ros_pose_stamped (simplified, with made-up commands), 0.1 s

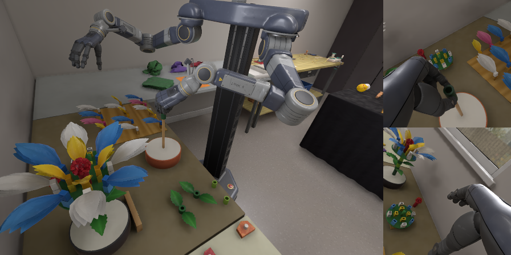R 519 -383 365, 31 15 -94, 85 40 34, 96, tips 15 -12 123, 21 106 124, 4 106 125, -13 107 122, -28 104 102. L 435 -60 251, -20 -32 -92, -81 59 -3, 7, tips 15 -33 125, 15 -64 126, 6 -45 64, -10 -43 57, -22 -41 52. Base. Camera 925 376 625, -70 -43 -57, -57 82 9
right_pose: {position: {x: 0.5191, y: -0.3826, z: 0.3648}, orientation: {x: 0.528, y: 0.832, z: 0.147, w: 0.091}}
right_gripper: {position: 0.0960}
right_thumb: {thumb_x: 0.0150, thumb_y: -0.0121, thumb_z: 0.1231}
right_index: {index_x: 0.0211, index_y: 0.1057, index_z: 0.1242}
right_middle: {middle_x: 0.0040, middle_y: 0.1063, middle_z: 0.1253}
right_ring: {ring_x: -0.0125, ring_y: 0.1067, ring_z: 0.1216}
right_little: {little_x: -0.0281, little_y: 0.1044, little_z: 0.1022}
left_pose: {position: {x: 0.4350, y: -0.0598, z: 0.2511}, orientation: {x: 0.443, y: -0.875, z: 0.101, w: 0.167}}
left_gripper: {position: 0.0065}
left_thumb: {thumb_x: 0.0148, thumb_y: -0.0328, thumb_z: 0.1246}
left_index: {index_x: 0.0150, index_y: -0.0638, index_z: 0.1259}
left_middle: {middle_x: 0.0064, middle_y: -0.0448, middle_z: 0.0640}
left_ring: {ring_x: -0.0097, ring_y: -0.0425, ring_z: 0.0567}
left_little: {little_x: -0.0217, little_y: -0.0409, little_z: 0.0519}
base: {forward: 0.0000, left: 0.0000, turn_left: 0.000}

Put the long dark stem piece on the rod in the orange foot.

right_pose: {position: {x: 0.5193, y: -0.3829, z: 0.3647}, orientation: {x: 0.528, y: 0.832, z: 0.147, w: 0.092}}
right_thumb: {thumb_x: 0.0149, thumb_y: -0.0120, thumb_z: 0.1231}
right_ring: {ring_x: -0.0126, ring_y: 0.1067, ring_z: 0.1216}
left_pose: {position: {x: 0.4355, y: -0.0602, z: 0.2285}, orientation: {x: 0.444, y: -0.875, z: 0.101, w: 0.167}}
left_gripper: {position: 0.0000}
left_thumb: {thumb_x: 0.0152, thumb_y: -0.0410, thumb_z: 0.1223}
left_index: {index_x: 0.0160, index_y: -0.0557, index_z: 0.1239}
left_middle: {middle_x: 0.0063, middle_y: -0.0447, middle_z: 0.0636}
left_ring: {ring_x: -0.0098, ring_y: -0.0427, ring_z: 0.0566}
left_little: {little_x: -0.0214, little_y: -0.0409, little_z: 0.0518}
